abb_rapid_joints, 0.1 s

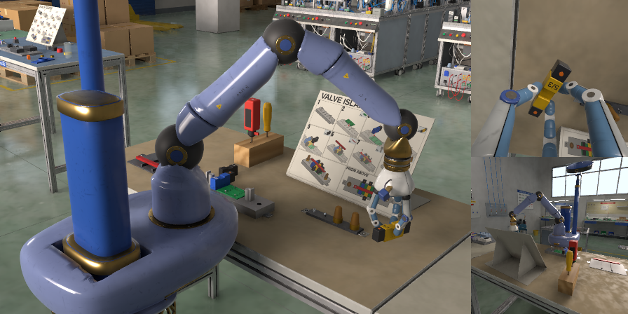R joints 47 37 0 94 0 48 -121, 404 -370 86, 1 -1 -100, 28 96 -1, 29, tips 0 -22 150, 20 11 147, -19 12 148. Torso joints 577. Base. Camera -710 -935 716, 67 65 -36, 70 -71 0
MoveAbsJ [47.0,37.4,0.1,93.8,-0.4,48.1,-120.5], vmax, fine, tool0;
g_MoveTo 28.7;
Set_thumb [0.0,-21.7,150.3];
Set_index [19.5,11.4,147.3];
Set_middle [-19.4,11.9,148.0];
Set_torso [576.9];
Set_base [0.0,0.0,0.0];

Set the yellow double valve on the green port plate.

MoveAbsJ [44.6,28.9,1.1,103.5,-0.7,47.1,-118.7], vmax, fine, tool0;
g_MoveTo 13.7;
Set_thumb [0.0,-12.1,147.0];
Set_index [19.1,5.1,146.1];
Set_middle [-18.7,5.5,146.8];
Set_base [0.2,0.2,0.0];
